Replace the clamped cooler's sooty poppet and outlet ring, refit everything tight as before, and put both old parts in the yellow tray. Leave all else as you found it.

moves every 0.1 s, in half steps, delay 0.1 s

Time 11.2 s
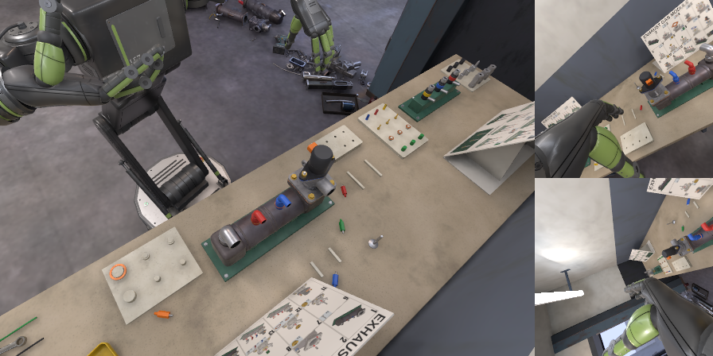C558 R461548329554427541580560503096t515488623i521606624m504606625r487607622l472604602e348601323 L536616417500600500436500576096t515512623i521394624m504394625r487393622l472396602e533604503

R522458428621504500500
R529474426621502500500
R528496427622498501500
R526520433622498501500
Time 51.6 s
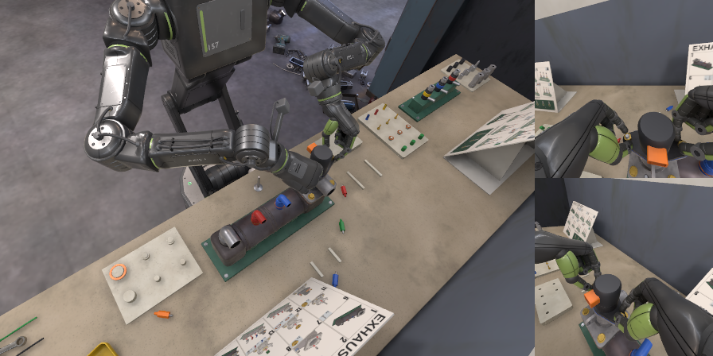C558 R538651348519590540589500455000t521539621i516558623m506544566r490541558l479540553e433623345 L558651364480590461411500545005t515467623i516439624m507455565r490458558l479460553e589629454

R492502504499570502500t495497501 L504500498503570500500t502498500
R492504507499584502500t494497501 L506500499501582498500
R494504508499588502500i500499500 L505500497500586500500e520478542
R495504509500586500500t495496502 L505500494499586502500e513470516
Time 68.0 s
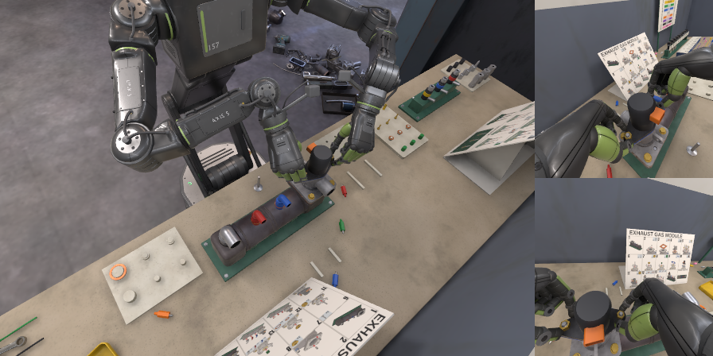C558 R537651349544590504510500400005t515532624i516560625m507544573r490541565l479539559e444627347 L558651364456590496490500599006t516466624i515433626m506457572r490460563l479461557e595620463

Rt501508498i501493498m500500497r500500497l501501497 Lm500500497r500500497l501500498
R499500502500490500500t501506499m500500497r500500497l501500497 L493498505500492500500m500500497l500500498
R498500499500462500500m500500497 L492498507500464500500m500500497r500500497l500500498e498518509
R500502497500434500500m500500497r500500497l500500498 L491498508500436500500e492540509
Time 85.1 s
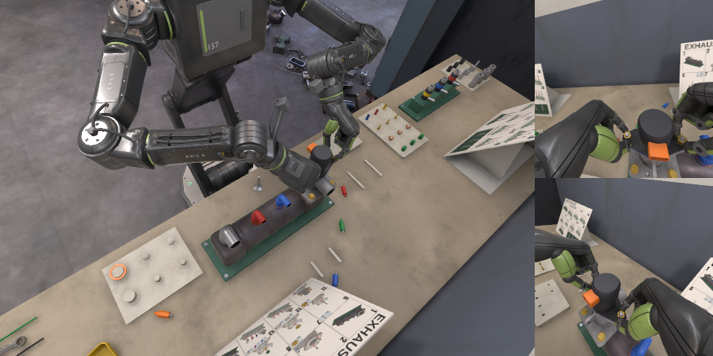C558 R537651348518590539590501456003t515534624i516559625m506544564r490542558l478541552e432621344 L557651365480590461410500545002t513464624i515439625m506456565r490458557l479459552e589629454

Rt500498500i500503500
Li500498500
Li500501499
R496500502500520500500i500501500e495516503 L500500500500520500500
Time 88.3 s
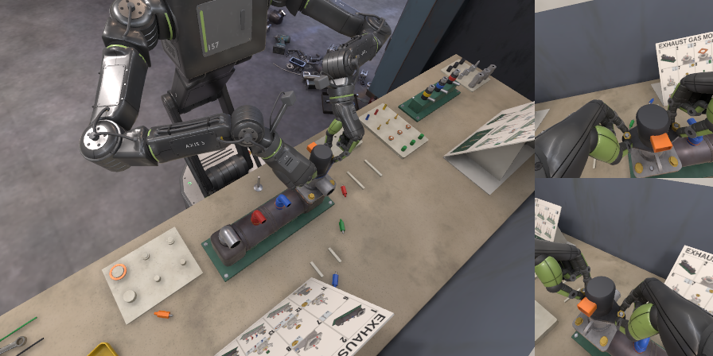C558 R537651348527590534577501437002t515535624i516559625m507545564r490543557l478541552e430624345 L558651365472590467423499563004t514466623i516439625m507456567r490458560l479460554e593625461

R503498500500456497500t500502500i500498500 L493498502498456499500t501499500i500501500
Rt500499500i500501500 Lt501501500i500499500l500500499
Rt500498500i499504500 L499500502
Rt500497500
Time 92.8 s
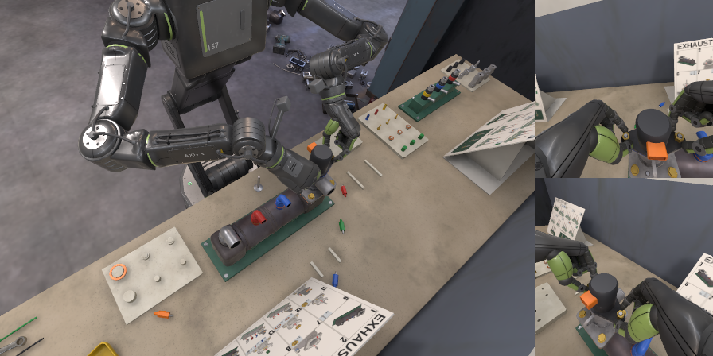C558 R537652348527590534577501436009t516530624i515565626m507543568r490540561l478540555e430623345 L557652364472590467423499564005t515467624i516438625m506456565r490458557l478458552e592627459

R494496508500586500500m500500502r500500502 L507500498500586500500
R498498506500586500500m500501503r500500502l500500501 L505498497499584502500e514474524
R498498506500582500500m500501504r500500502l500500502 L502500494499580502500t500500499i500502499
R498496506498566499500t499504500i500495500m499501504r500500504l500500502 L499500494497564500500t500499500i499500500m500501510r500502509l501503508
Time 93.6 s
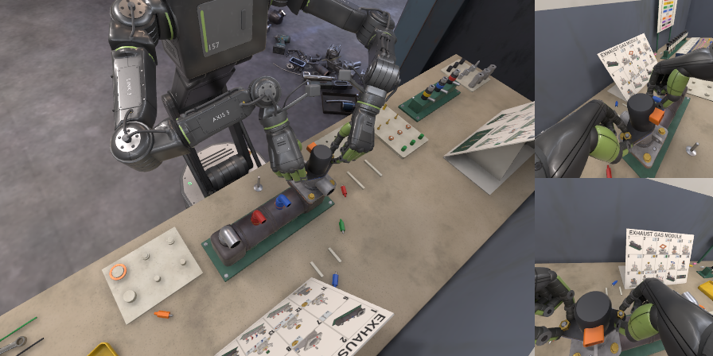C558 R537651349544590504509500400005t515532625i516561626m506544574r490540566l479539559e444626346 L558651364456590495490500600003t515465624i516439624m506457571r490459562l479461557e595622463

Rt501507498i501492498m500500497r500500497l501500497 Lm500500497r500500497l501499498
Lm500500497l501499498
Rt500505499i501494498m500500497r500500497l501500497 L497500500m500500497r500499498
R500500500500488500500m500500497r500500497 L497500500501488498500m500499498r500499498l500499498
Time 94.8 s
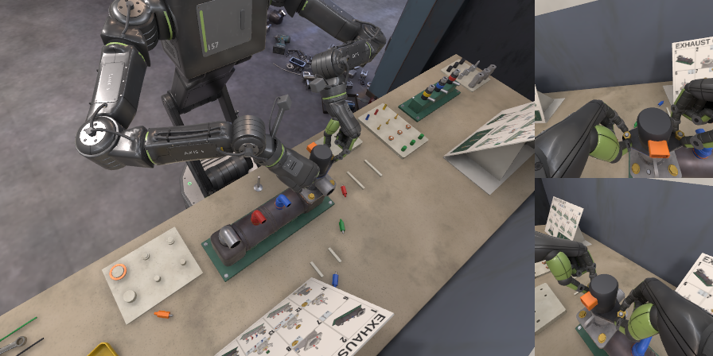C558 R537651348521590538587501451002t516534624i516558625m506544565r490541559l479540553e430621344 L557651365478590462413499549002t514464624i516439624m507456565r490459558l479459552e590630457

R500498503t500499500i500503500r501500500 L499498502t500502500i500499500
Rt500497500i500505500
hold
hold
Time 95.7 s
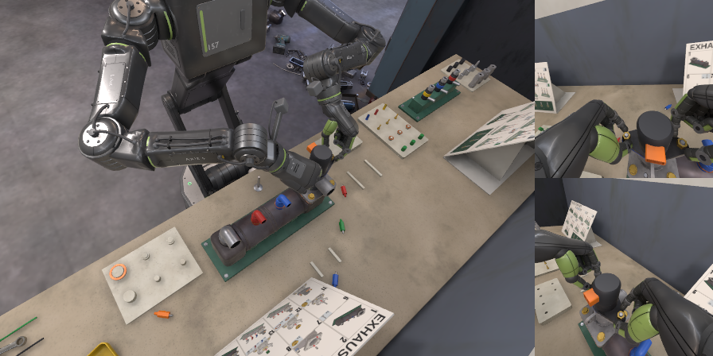C558 R537651348520590539589500455010t516530624i515564625m506544568r490540562l479539556e431622344 L557651365480590461411500545005t514466624i516438624m507456565r490459558l479459552e589629454

R494498508499584502500m500500502r500500502l500500502e509518505 L507500498502584501500i500503500
R497498507497586500500m500500502r500500502 L507498498500586500500
R497498507498586499500m500500502r500500502l500500502 L504498495499584502500e512476517
R497498507500582500500t499501500i500499500m500500504 L501500493499580502500t500502500i499499500m500501506r500501505l500501504
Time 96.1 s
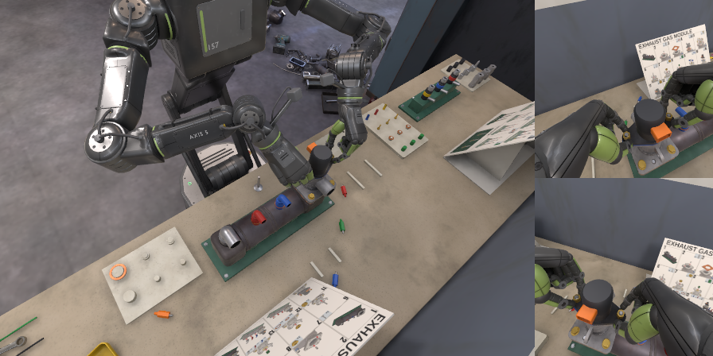C558 R537651349539590518542500409010t516530624i515565625m506544571r490540565l478539558e436627346 L558651364461590483458499591005t515466624i516438625m507456565r490459558l479459552e595624465

R498498506500556500500t499504500i500496500 L498500496499558502500t501497499i500503499m500501508r500501508l500502507
R497498503500524500500 L496500499t501494499i500505499m500500504r500500504l500501503
Rt500504500i500496500 Lt501494499i501505499m500499498r499499498l500499499
Rt500501500i500498500 Lm500500497r500500497l501499498
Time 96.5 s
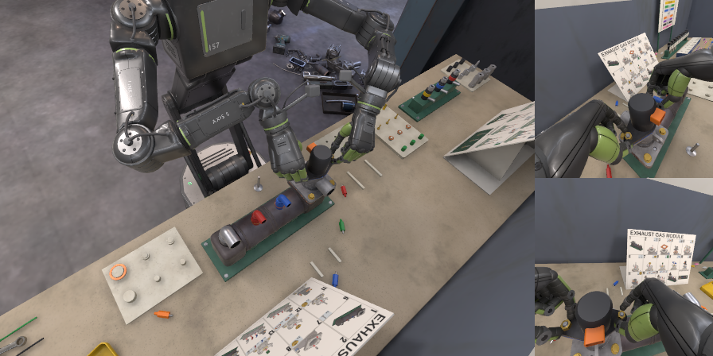C558 R537651349544590504509500400005t515533624i515561625m506544574r490540566l478539559e444629347 L558651364456590496490500599003t515466624i516439625m507457571r490459563l478461557e595623463

Rt500505498i501494498m500500498r500501498l501500499 Lt501495499i501504499m500500497r500500497l501499498
Rt500503499i501496499m500500497r500500497l501500497 Lm500500497r500499497l500499498
R498500499499476502500t500503499m500500497r500500497 L495502503501476498500m500500497r500499497e499508507
R500500497500442500500m500500497r500500497 L492500507501444498500t501494499i500504499m500500497l500500498
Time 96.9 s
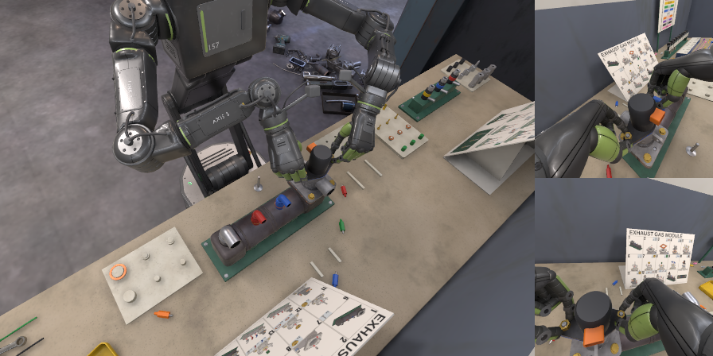C558 R537651349544590505512500401002t515535624i516560625m506544572r490540563l479539557e442628347 L558651364456590495488500599002t514465624i516440625m507456567r490458559l479459554e595624464

R501500496502422501500m500500497r500501498l500501498 L491500508501424498500
R499500494500416500500i500496499e445482492 L491500508500416500500
R501500496501414498500t499504499i501495498m500500498r500501498e461474491 L491498505497414500500
R504498495501418498500i501494498m500500498l500500499 L492498504497416500500
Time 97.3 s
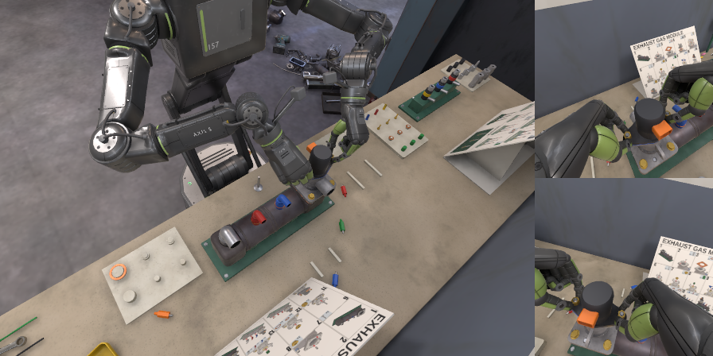C558 R537652348532590528564501423003t516535624i516560625m506544569r490541561l479540555e431624345 L558651365466590473437499578001t514464624i516439625m507456565r490458558l478459552e594625462

R505496497503424497500i501495498m500500498 L492496504498422499500t502497499m500499500
R503496500501452496500t500502500i500498500m500499500r500500501 L493498502498448499500t501499500i500502500
R500496500500482497500t500499500i499502501m500500501l500500501 L496498499t501501500i500499500m500501500
Rt500498500i499504501 Lt502503500i500497500m500501500
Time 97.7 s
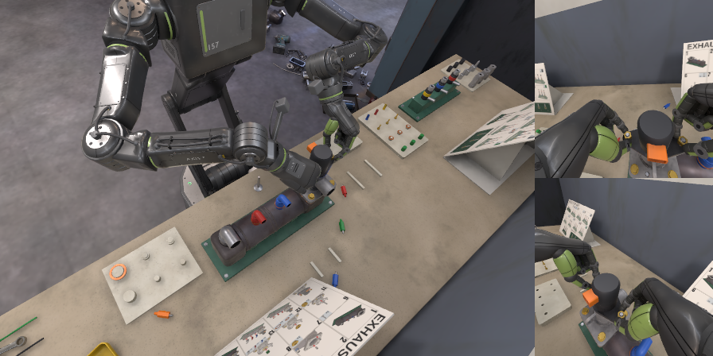C558 R537651348519590540590500457003t516534624i516559625m506544567r490541560l478540554e432623345 L557651365481590461410500543002t512464624i516439625m507456565r490458558l478459552e590628453

Rt500498500 Lt502503500i500497500
hold
Li500501500
Rt500498500i500501500m500500502r500500502l500500502 Lt501501501i500501500
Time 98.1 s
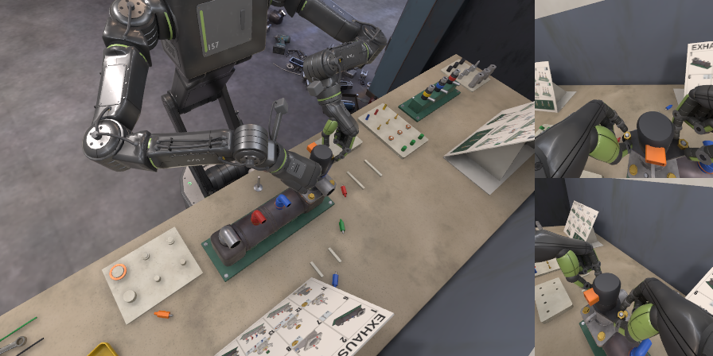C558 R537651348518590540591500459007t516532624i515563626m507544569r490541561l478540555e432623345 L557651365482590460409500542005t513467624i516436625m507457565r490458558l478459552e589628453

Rt499498500i500502500r500499503
Rt499498500m500500502r500499503
R499498502500504500500m500500502r500500502l500500502 L499498502500502500500t500501500
R497500503499530502500m500500502r500500502 L503500500500530500500
R493502505499562502500t500499500m500500502 L504500498500562500500
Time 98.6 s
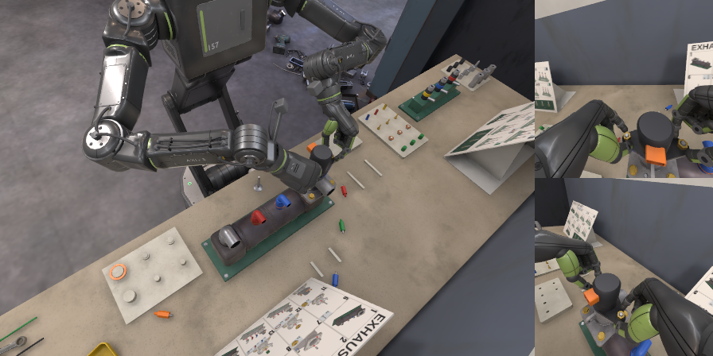C558 R537651348519590539589500455010t515530624i515565626m507544571r490540565l478540558e431623344 L557651364480590461411500545006t514467624i516437625m507457564r490458558l478459552e590628455

R492498509499578502500m500500502l501499501 L506500499501578498500
R495498509500584500500l501499501 L506500499500586500500
R498498509500586500500 L505498497499586502500e517468529
R498498506500584500500 L505498494499582502500
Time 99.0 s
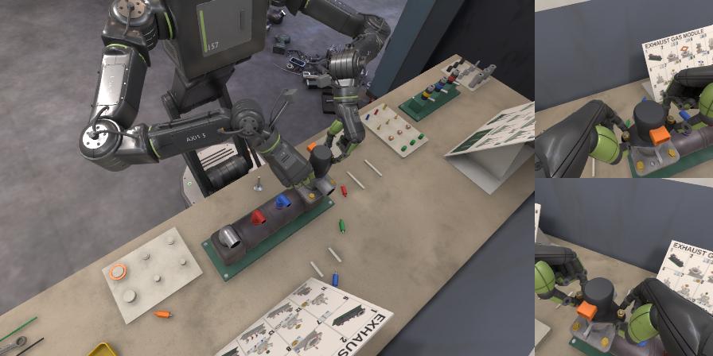C558 R537652349538590522550500413011t515529624i515565626m507544574r490540566l479539559e434624345 L557652365462590480451499587007t514468624i515436625m507457564r490458558l478459552e595623465

R498496506498572499500t500504500i501493499 L502498494500570500500t501499500i500501500m499500510r500501508l500502507
R496498505500542500500 L497498497499542502500t502495499i501505499m499500509r500501507l500502506
Ri500495500 Lt501494498i501507498m500499503r500500503l500500502
Rt499503500i499501500 Lt501494498m500500497r500500497l501499498
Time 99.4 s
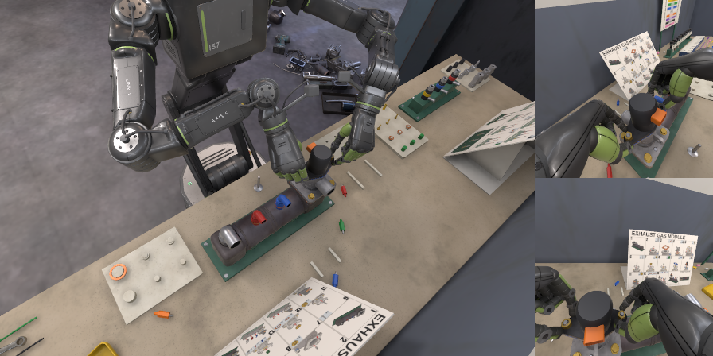C558 R537651349544590505511500401006t516531624i516561625m507544574r490540566l479539559e443626346 L559651364456590496489500599007t515468624i515435626m506457572r490460564l478461558e595622463

Rt500502499i500498499 Lt501494498i501508498
Rt500505498i501493497m500500497r500500497l500500498 Lt501495499m500500497r500500497l501499498
R497498500500492500500i501493498 L492496501501494498500m500500497r500500497l500500498
R498498499500464500500t500502499i501496499m500500497r500500497l501500497 L491498505501466498500m500500497l500500498e499510507
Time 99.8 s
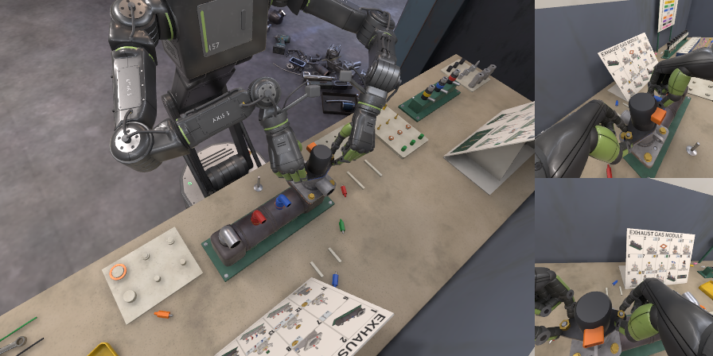C558 R537651349544590505511500401003t516534623i516560625m507544572r490540564l479539558e443626346 L559651364456590496489500599005t515466624i515435625m506457568r490459560l479460555e595622463

R498498496500438500500t499501500m500500497r500500497 L490498510500438500500e494534511
R498500496500422500500m500500497r500501498l500501498 L490496510498422499500m500499498r499499499l500499498e487542497
R501500496501414498500 L491498505498414499500e483530476
R504498495501414498500t499502500i500495499r499501499l500501499 L492498504498412499500
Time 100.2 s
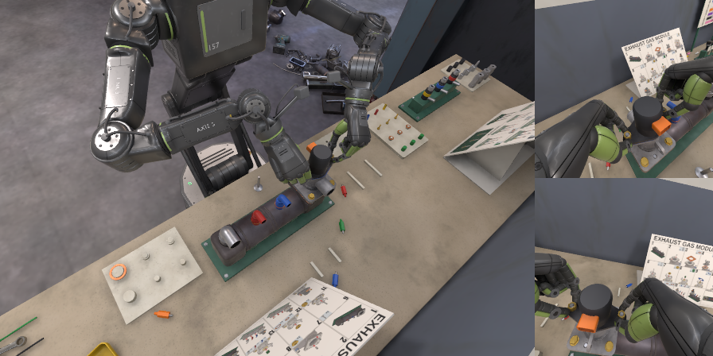C558 R537651349537590521548500412004t516534623i516560625m507544569r490540561l479539556e433624345 L558651365461590480453499588001t514464623i516439625m507457565r490459558l479460553e594627465

R504496495501420498500t500503499m500500499r499501498l500501499 L493494505497416500500r500499499e475508439
R504496498500432497500t500503499i500496499r500500499l500500499e513490497 L495494503497430500500t501497499i500503499e477500440
R503498500500462497500t500501500i500499500r501500500l500499500 L496496502498460499500t501499500i500501500r500501500
Rt500499500i500502500m500500501r501500501l500499501 L499496502498484499500t501501500i500499500r500501501
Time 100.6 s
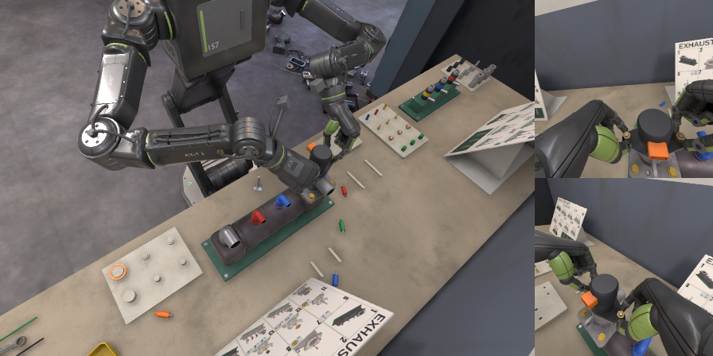C558 R537651348519590540590500457004t515533624i516559625m507544567r490541560l478541554e432621344 L557651365480590461410499545002t513464623i516439625m507456565r490458557l478459552e589629453

R499498502500498500500t500498500i500504500r500500501 Lt501502500i500498500
hold
R500498503
R499498504500510500500t500499500i500502500m500500502r500500502l501500502 L500498503500510500500i500501500
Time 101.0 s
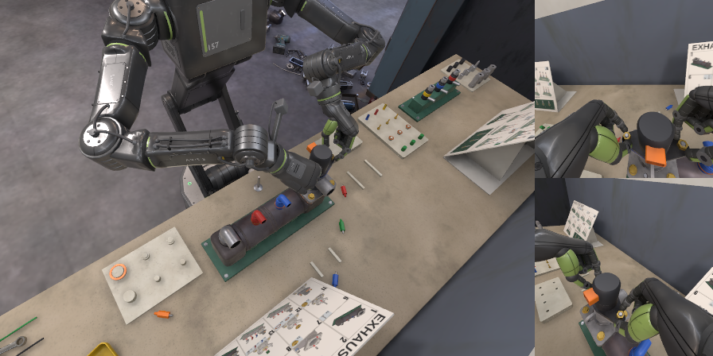C558 R537651348518590540591500459008t515531624i516563625m507544568r490541561l478540555e432621344 L557651365482590460409500541005t514466623i516437625m507456565r490459558l478459552e588629452

R495498506499540502500t500499500m500499503r500499503e491524505 L503498500500540500500
R492498507499568502500m500499504l500500502e491532508 L504500498500568500500
R494500508500582500500t500499500i499501500m499499503r500500502l500500502 L506500499500582500500
R497498507500586500500m499500502r500500502 L507498498500586500500t500502501m500500501l500500501
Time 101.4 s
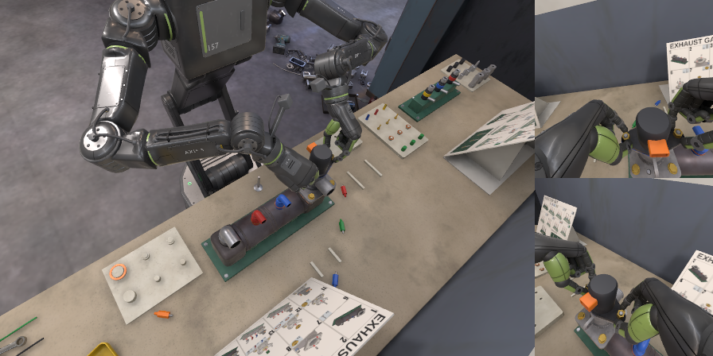C558 R537652348530590531571501430009t515530624i516564625m507543572r491540564l479540558e431626345 L557652364469590470429499571005t514466623i516438625m507456564r490459558l478459552e593627462

R497498507500586500500 L507498495500586500500i500499500m500500502r500500502e515472523
R497498507499584502500m500500501l500499501 L502498494500582500500l500500502
R496498505497564500500t500504500i500496500m500500501 L499498494499562502500t501499500i500501500m500500509r500501507l501502507
R497498503497530500500 L496498499499530502500t502494499i501505499m500500506r500500504l501502505
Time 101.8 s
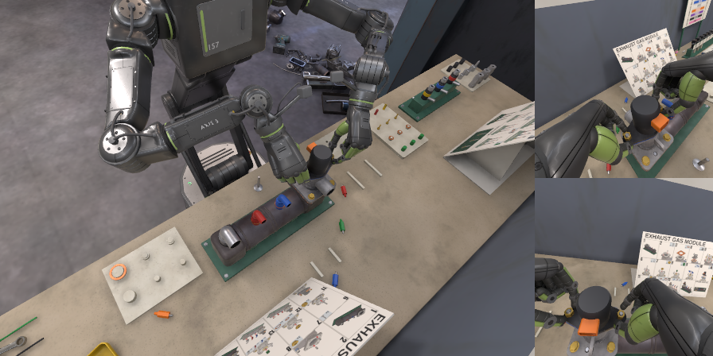C558 R537651349543590511523501403010t515530624i515565625m506543573r491540565l479539559e440628346 L558651364458590491477499597007t514468624i516436625m507456566r490459560l478459553e595623464

Ri501496500 Li501506499m500500501r500499500l501500500
Rt500499500i500499500 Lt501494499r500500497l500500497
R496498502502500501500t500503499i500497499m500500499r499500499l501501499 Li500505499m500500497r500500497
Rt500505499i500495499m500500497r500500497l501500497 L497500500t501495499m500500497r500500497l500500498
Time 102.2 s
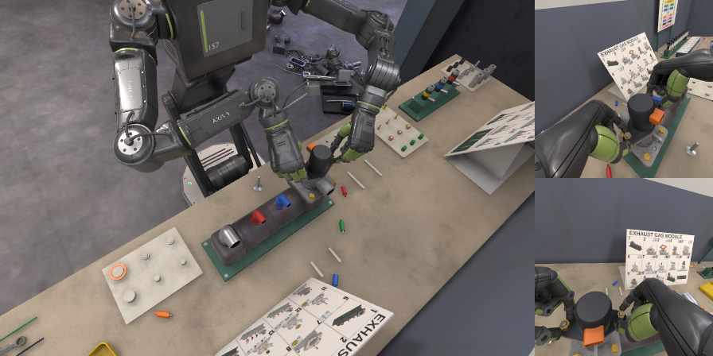C558 R537651349544590504510499400005t515533624i516561625m506543574r491540565l478539560e444629347 L558651364456590496490500599002t515465624i516440625m507456570r490459562l479460556e595623463

R498498499500480500500t500503499i501497499r500500497l501500497 L496500502500482500500i500505499m500500497l500499498e497512503
R500500497500446500500t500502500m500500497r500500497 L495502506500448500500t502494498m500500497r500499498e493536512
R500498497501438498500i500497499m500500497r500501498l500501498 L495500506500438500500t502493498r500499498l500499498e487550507
R498498496501464498500 L497500503498462499500m500499498e488532498
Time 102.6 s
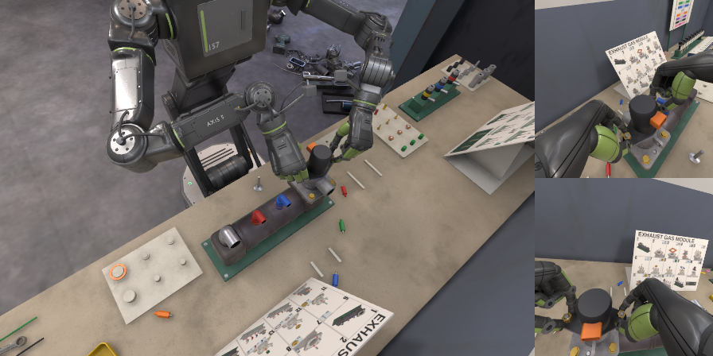C558 R537651349541590512528500404003t516534624i516560625m506543571r490540562l479539557e439628346 L558651364458590488473500596002t514465624i516440625m507456566r490459559l478460553e594626464

R498498499t499502499 L499498502500486500500
Rt500503499m500500499r499501499
Rl500500499
Rm500500499
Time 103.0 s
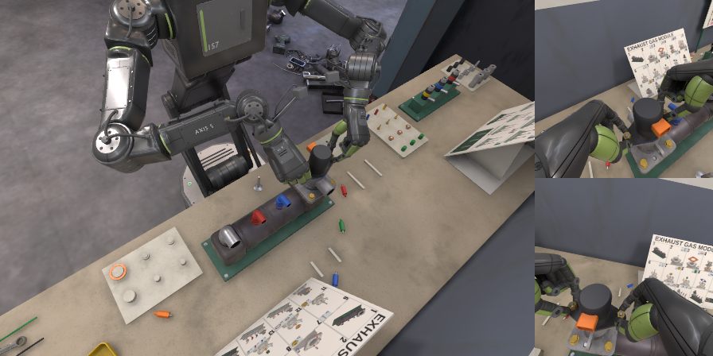C558 R537651348539590519543501410003t516534624i516559625m506544569r490541561l479540555e435627346 L558651364460590481457499590002t514465624i516440625m507455564r490458558l478459552e593630465

R499498502498496499500t500504499i500497499r500500499 L497498500498498499500
R500498500500468500500m500500499 L497500503500470500500
R501500498502434501500 L495500506500436500500
R503498497500420500500i501495499m500500498l500501499e476470491 L492498507500420500500
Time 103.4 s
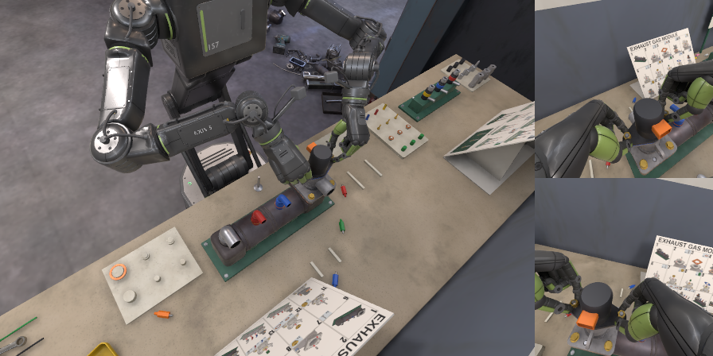C558 R537651349537590523552500414002t516535624i516560625m506544568r490541560l478540554e433627346 L558651364462590478449499586002t515465624i516440625m507455564r490458558l478459552e592631464

R504498495500422497500t500504499r500501499 L491496505498420499500
R504496498500436497500t500503499i501497499m500500499r500500499 L493496505498434499500t501497499i501503499
R503496500500464497500t500501500i500501500m500500501r500499500l500499501 L496496502500464500500t501500500i500501500
R500496503t499499500i499503500r500499501l500499501 Lt501502500i500499500
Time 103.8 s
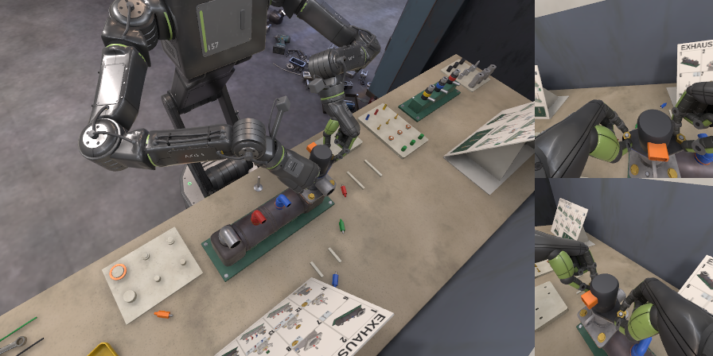C558 R537651348520590539589501454002t516534624i516559625m506544566r490542559l478541554e432622344 L557651365480590461411500546002t514464624i516439625m507455564r490458558l478459552e587635454

Rt499498500i499504500 Lt501504500i500497500
Lt501503500
Rt500499500i500501500
R497500503502512501500t500498500i500501500m500500502r500500502l501500502 L502498501500512500500t500502500i499500500m500501503r500501503l500500502
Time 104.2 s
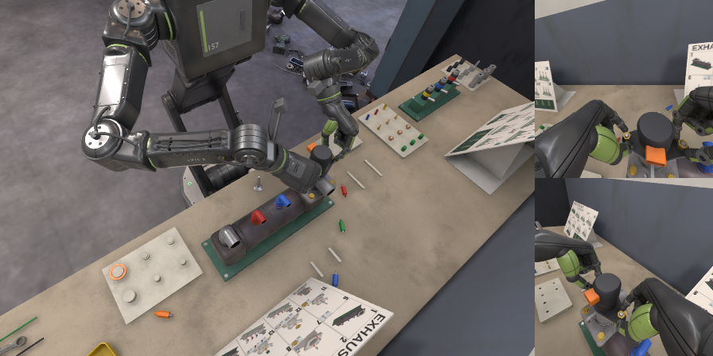C558 R537651348518590540591500459006t515532624i515562625m506544567r490541560l478540554e432623344 L557651365482590460409500541007t515468624i516437625m507455564r490458558l478459552e586635452

R495500503500544503500t500498500i500501500m500500505r500499503e489506501 L503500500501544498500t500503500i499499500m500501505r500503503l501503503
R495500506499570502500t500498500i500502500m500500505l500500503 L506502499501570498500m499500505r500501506l501502505
R495498509499582502500t500498500m500499503r500500502l500500502 L506500499502582501500m499500504e530478558
R495498509500586500500m500500502r500500502l500500502 L504498498500586503500m499499503l500500503
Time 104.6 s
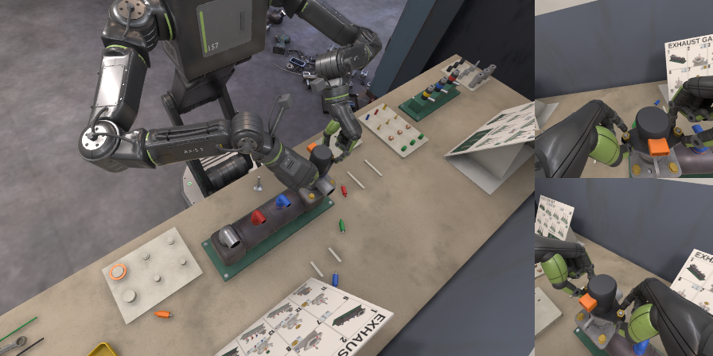C558 R537652348528590533575501434009t515530624i516564625m507543572r490540563l478540557e430624345 L557652364472590468425500566010t515470624i515435625m507456569r490461561l479461555e590633459

R497498507498588499500r500500502 L504496495499588502500t500500501m500500502r500500502e516472518
R497498507500584500500t500501501m500501502r500500502l501499502 L505498494499584502500t500499501i500502500m500500504r500500502l500500502
R498496506500560500500t500504501i500497501 L502496494497558500500t500496500i500501500
R497498503499526502500t500504500 L496496499497526500500t500495500i500501500
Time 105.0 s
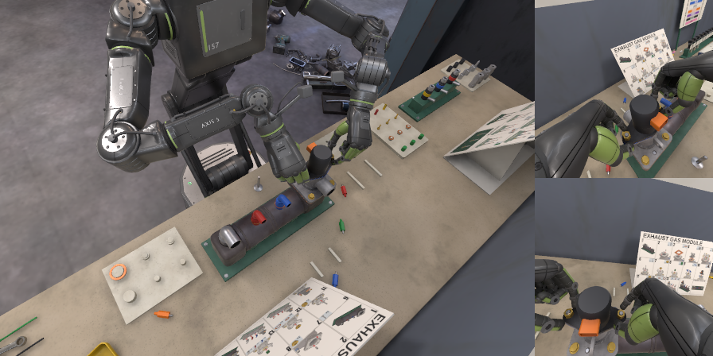C558 R537651349544589507516500401010t515529624i516565625m507544574r490540565l479539559e443627346 L558651364456590494484499599010t515471625i515434626m506456573r490460565l479461559e593628462

Rt500505500i500496500 Lt500498499i500503499
Rt500504499 Lt501495498i501508498m500500498r500500499l500499499
Rt501507498i501494498m500500498r500500499l500501498 Lt501494498i501509498m500500497r500500497l501500497
Rm500500497r500500497l501500497 Lm500500497l501500497
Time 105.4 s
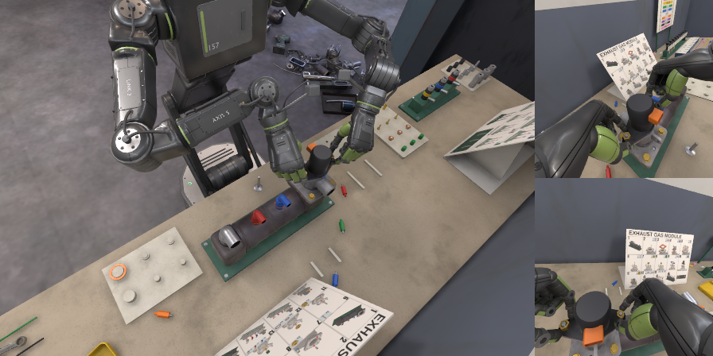C558 R537651349544590504509500400004t515534624i516561625m507544575r490540566l479539560e444627346 L558651364456590496491500600004t515466623i515438625m506456573r490460565l479461559e593628462

Rt500504499i500496499m500500497 L500500500m500500497r500500497l501500497
Rm500500497r500500497l500500497 L500500500500498500500m500500497r500500497l500500498
R500498500500474500500m500500497r500501498 L499500504501474498500m500500497l500500498
R503500497500440500500m500500497r500501498 L497500507501440498500m500500497r500500497l500499498e502508517
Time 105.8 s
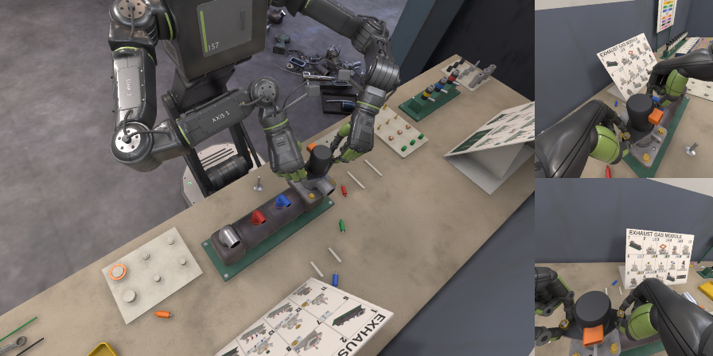C558 R537651349543590505512500401002t515535624i516560625m507544571r490540562l479539556e442626346 L558651364456590495488500599003t515466623i516440624m506456569r490460561l479461555e593628463

R501500496502420501500l500501499 L495500509500420500500
R501500496503414500500 L495500509500414500500m500500497r500499498l500499498
R504498495501414498500t499505499i501495499m500500499r500501499e464478494 L495498506500414500500
R505498497500418497500i501494498m500500498r500501498l500501499 L495496506498416499500m500499498l500499499
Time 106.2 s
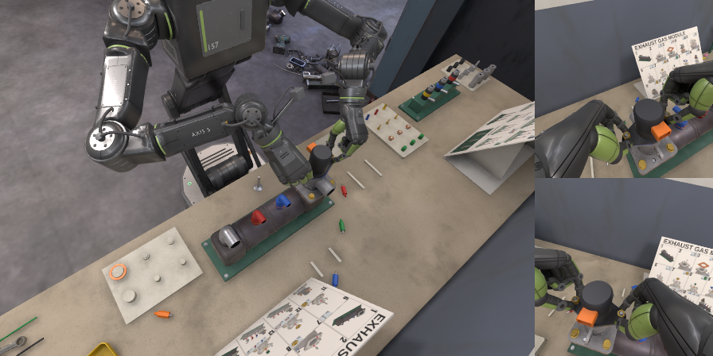C558 R537651348532590529566501425002t516535624i516560625m507544568r490541561l478540555e430623344 L557651365466590472435499576002t515465623i516439625m506456566r491459559l479460553e591631461

R504498498500428497500t500504499i501495499 L495496506498426499500t500497499
R503496500500456497500t500502500i500499500m500499500r500499500l501500500 L496496505498454499500t500499500i500501500m500500501
Rt500499500i499502500m500500501r500499501l500499501 Lt500501500i500499500l500501501
Rt500497500i499504500 Lt501502500i500498500
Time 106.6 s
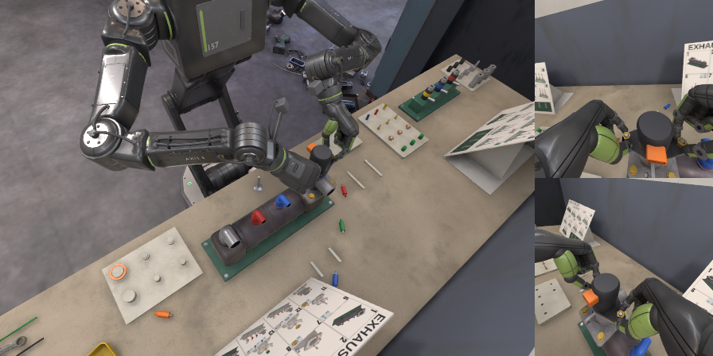C558 R537651348518590540591500458003t516534625i516560625m507544567r490541560l479541554e432622344 L557651365482590460409500542003t514465623i516439625m506456565r491459558l479459552e587633452

R499498504500498500500t500497499i500504500r500500501 L500498503500500500500t501501500
hold
R500498503500500500500t500498500m500500502r500500502l500500502 Lt500501500m500500501r500501501l500500501
Rt500498500l501499502
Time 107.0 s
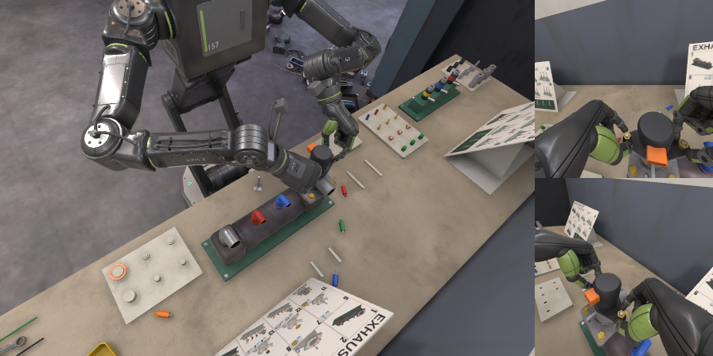C558 R537651348518590540591500459008t516531624i516564625m507544568r490541561l478540555e432622344 L557651365482590460409500541005t515467623i516437625m506456566r491459558l478460553e587633452

R497498503500506500500r500500502l501499503 L499498502500506500500t500501500i500501500r500500501
R496500505499534502500m499500502r500500502e490512502 L500498500500534500500t500502500i499500500m500501503r500500502l501500502
R493500505499564502500t500499500m499500502r500500502l500500502e492526507 L503500500500564500500t500503501i500499501m500501505r500501503l500500503
R494498508500580500500r500500502 L507500501502580501500m500500505r500500502
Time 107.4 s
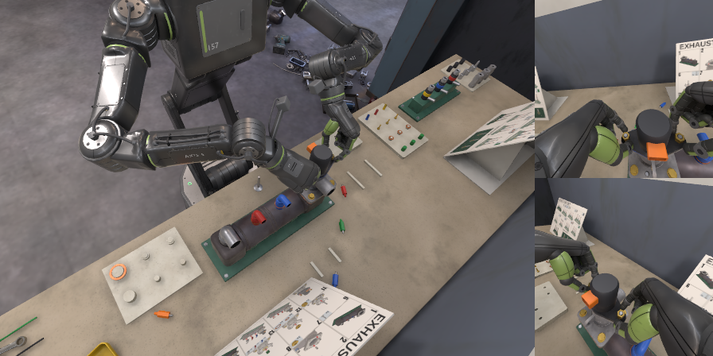C558 R537652348524590536583501444010t515530624i516564625m506544571r490541564l479539558e431623344 L557651364475590464418500557007t515468623i515437625m507457568r491460560l479460555e588633455

R495498509500586500500i499500500m500500502l500500501 L507498498502586501500i500499500m500500504r500500502l500500502
R497498507499588502500m500500502r500500502 L504496495500588500500t500501500r500500502l500500502e517472524
R497498507499586502500 L505498494499586502500m500500502
R498496506498570499500t500504500i501495500m500500502 L504498495499568502500t500495500r499500503l501501502
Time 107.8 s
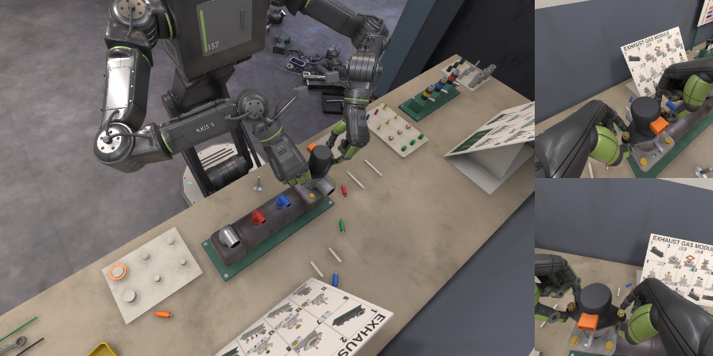C558 R537651349542590511525500403010t515529624i515565625m506544573r490541566l479539559e439628346 L558651364458590491475499597010t515471624i515436625m507457573r491460564l478460558e594627464

R497498503500536500500 L497498497497534500500t500495500i500499500
Ri501495500
R495498503t500503500i500497500 Li500502500
Rt500501500i500497499m500500499r500500499 L496498502500500500500t501495499i501507499m500500498r500499498l500500498
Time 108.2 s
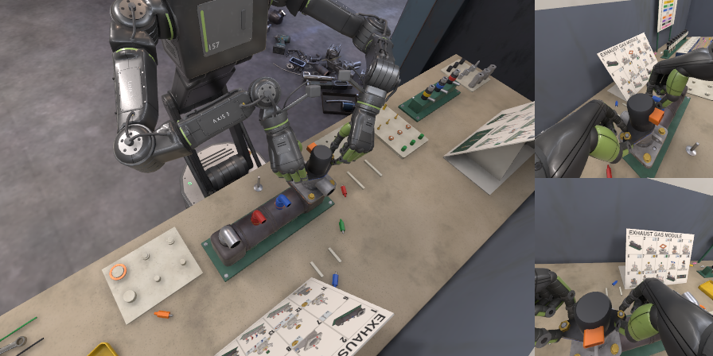C558 R537651348544590504509500400004t516533624i516560626m506544574r490541566l479539559e444629347 L558651364457590496490500600006t515467624i515435625m507457574r490460566l479461560e593627462

Rt500505498i501493497m500500497r500500497l500501498 Lt501495498m500500497r500500497
Rl501500497 L499500502t501494498i501507498m500500497l501500497
R499498502t500505499i501492498m500500497r500500497l501501497 Lt501494498m500500497r500500497
R500498500500484500500m500500497r500500497l501501498 L497500503500484500500m500500497r500500497l501499497
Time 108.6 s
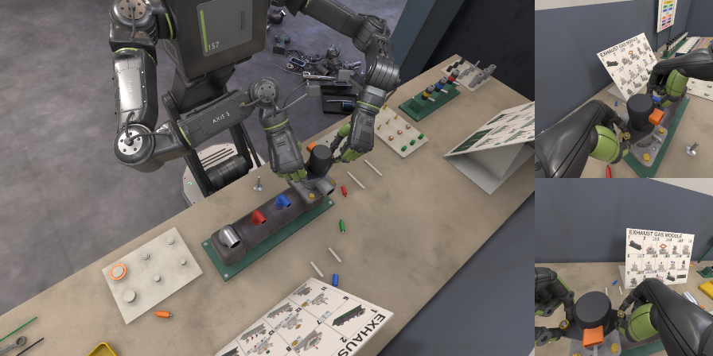C558 R537651349544590504509500400003t516534623i516559625m506544572r491541564l479539557e444629347 L558651364456590496491500600002t515466624i516440624m507457571r490460563l479461557e593627462

R500498497500450500500m500500497l500500498 L498500506500450500500m500500497
R501500496500424500500m500500497r499500497l500500498 L495498509500426500500m500500497r500499497l500500498
R501500496501414498500m500500497l500500498e438484491 L494498508500416500500m500500497l500500498
R503498497501414498500t500505498m500500497r500501497l500501498e459472490 L493498505500412500500
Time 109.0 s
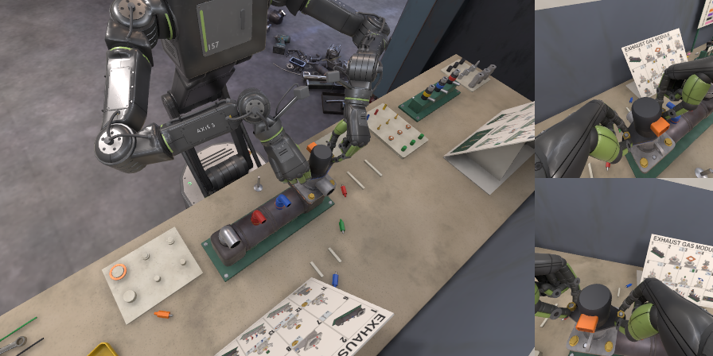C558 R537651348536590524556501417002t516534624i516558625m506544568r490541560l479540554e432626345 L557651365463590477445499584002t515464623i516439624m507456567r490460559l479460554e594628464

R503498497501416498500 L493496505498414499500m500499498r500499499l500499499
R505498497501420498500t500504499i501494498m500500498r500501499 L493494505498420499500t501496499i500504499
R504496498500446497500t500502500i500498500m500500499r500500501 L495496503498446499500t501498500i500502500m499500500
Rt500499500i500501500m500500501r500499501l500499501 Lt500501500i500499500m500501501r500501500l500501500
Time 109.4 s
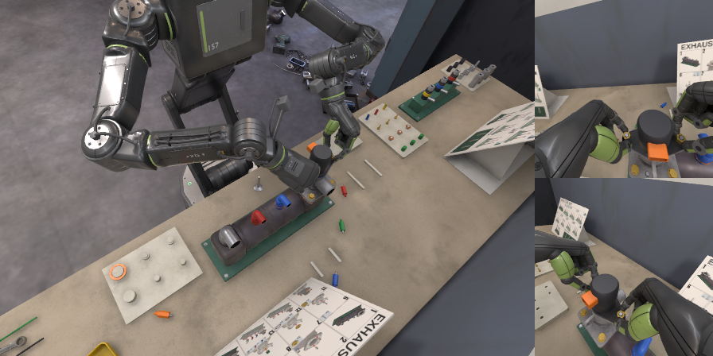C558 R537651348518590540590500457003t515533624i516558625m506544565r490541558l479541553e432623345 L557651365481590460410500543003t514465624i516439625m507456565r490459558l478459553e588631453

Rt500498500i499503500 L499496502500496500500i500498500
R499498504500500500500t500496500i499505500 Lt501501500
Rt500497500
R499498502t500499500i500504500m500500502r500500502l500500501 L500498503i500501500
